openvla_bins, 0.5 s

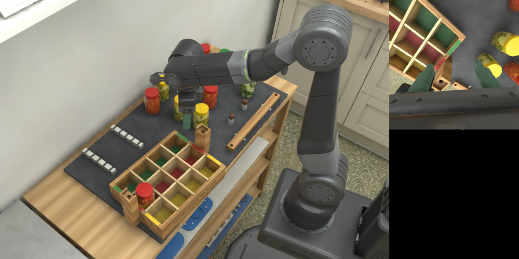R -27 -43 1174, -3 65 76, -7 -76 64, 72. Base. Camera 1056, 3 -64 -77

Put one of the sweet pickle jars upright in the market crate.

164 85 189 128 128 128 168 128 128 128
